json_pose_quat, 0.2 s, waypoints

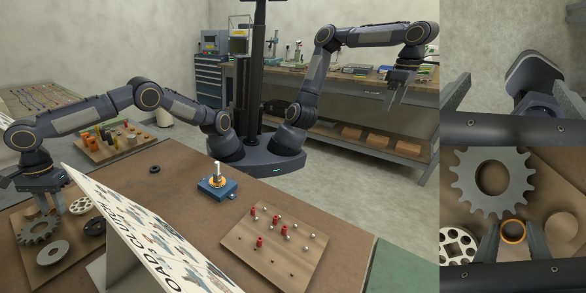R 402 -713 24, 13 -2 -99, -17 -99 0, 34. L 272 419 222, 0 0 -100, 48 -88 0, 110. Base. Camera 893 -303 464, -86 13 -49, 15 99 -1
{"right": {"position": [0.402, -0.713, 0.024], "rotation": [0.004, 0.994, -0.085, 0.068], "gripper": 0.034}, "left": {"position": [0.272, 0.419, 0.222], "rotation": [0.002, -0.969, -0.248, -0.002], "gripper": 0.110}, "base": [0.000, 0.000, 0.000]}

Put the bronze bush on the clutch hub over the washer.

{"right": {"position": [0.402, -0.707, 0.044], "gripper": 0.028}, "left": {"position": [0.272, 0.418, 0.222]}}
